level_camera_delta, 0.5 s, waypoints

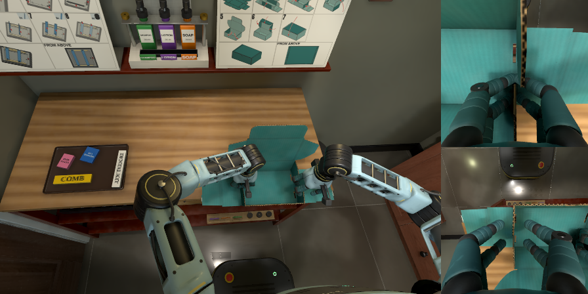R 339 757 256, 0 100 -1, -100 0 -6, 30, tips 19 -23 131, 19 23 131, -19 23 131, -19 -23 131. L 129 841 303, 0 100 3, -100 0 -6, 0, tips 18 6 130, 19 -4 129, -19 -5 130, -19 8 130. Base. Camera 1637, 5 88 47, 100 -6 0

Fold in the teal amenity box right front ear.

R499503537501500500501t500500500i500500500m500501500r500500500 L498511500500500501500t500479489i500529480m500529480r500470480 B500500500
